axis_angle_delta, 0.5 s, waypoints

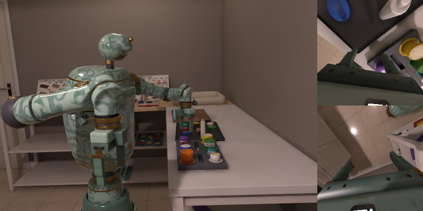R 341 -563 193, 1 0 -100, -1 100 0, 110. L 389 261 80, 0 0 -100, 76 -65 0, 74. Base. Camera 656 -1161 490, -28 94 -19, 96 28 -4

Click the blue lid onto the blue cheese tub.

right position: 0.0 0.0 0.0; rotation: -0.89 0.46 -0.03 0.1
left position: -2.5 13.8 -3.0; rotation: 0.91 0.39 0.13 0.3
base: 0.0 0.0 0.0
